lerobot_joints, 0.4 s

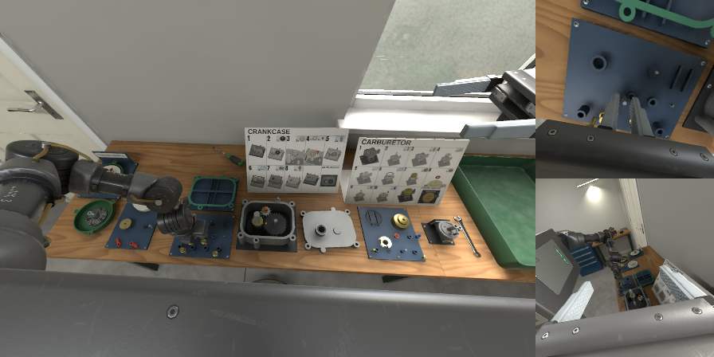R joints 37 71 -1 120 -57 48 -95, 411 -291 549, 10 97 -24, 99 -13 -8, 110. L joints 67 41 -118 120 -56 -41 -16, 338 270 32, 10 0 -99, 4 -100 0, 19. Torso joints 874. Base. Head 3 56. Camera 121 4 750, 56 3 -83, 5 -100 0
{"right_j1.pos": 36.9, "right_j2.pos": 70.6, "right_j3.pos": -0.7, "right_j4.pos": 119.7, "right_j5.pos": -57.1, "right_j6.pos": 48.1, "right_j7.pos": -95.5, "right_grip.pos": 100, "left_j1.pos": 67.0, "left_j2.pos": 41.1, "left_j3.pos": -117.9, "left_j4.pos": 119.5, "left_j5.pos": -56.3, "left_j6.pos": -41.1, "left_j7.pos": -16.2, "left_grip.pos": 17, "t1.pos": 874.0, "forward.pos": 0.0, "left.pos": 0.0, "turn_left.pos": 0.0, "pan.pos": 2.9, "tilt.pos": 56.1}

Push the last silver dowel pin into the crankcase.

{"right_j1.pos": 36.9, "right_j2.pos": 70.5, "right_j3.pos": -0.7, "right_j4.pos": 119.7, "right_j5.pos": -57.1, "right_j6.pos": 48.1, "right_j7.pos": -95.4, "right_grip.pos": 100, "left_j1.pos": 66.3, "left_j2.pos": 41.1, "left_j3.pos": -117.8, "left_j4.pos": 118.7, "left_j5.pos": -55.4, "left_j6.pos": -41.2, "left_j7.pos": -17.4, "left_grip.pos": 0, "t1.pos": 874.0, "forward.pos": 0.0, "left.pos": 0.0, "turn_left.pos": 0.0, "pan.pos": 2.9, "tilt.pos": 56.0}
